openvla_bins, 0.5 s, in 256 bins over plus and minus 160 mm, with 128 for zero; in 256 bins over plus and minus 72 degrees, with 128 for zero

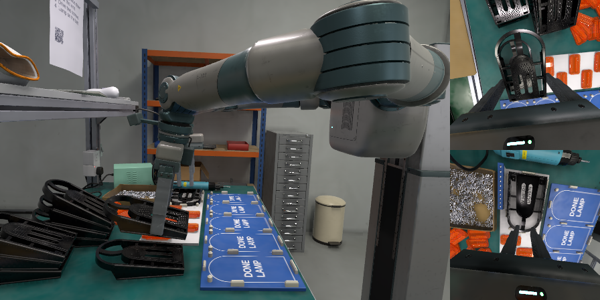R -137 111 970, 1 99 15, 100 -1 0, 31. L -138 140 608, -19 97 18, -9 -20 98, 111. Base. Camera 328, 4 -99 -13

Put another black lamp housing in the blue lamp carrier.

132 89 119 93 152 100 61 143 99 188 163 164 140 199 128 128 128
